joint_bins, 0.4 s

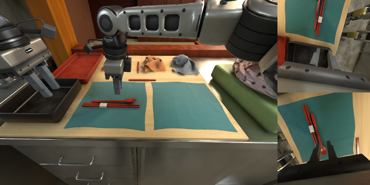R joints 108 -1 -101 70 112 -84 -20, 457 73 57, 0 5 -100, 100 -3 0, 22. L joints 126 63 -108 110 117 -91 -45, 387 251 110, -1 -18 -98, -100 3 0, 26. Torso joints 374. Base. Head 0 40. Camera 125 0 315, 77 0 -64, 0 -100 0

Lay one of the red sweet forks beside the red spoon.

116 146 131 90 131 129 72 50 128 128 128 128 128 128 128 60 128 128 128 128 128 128
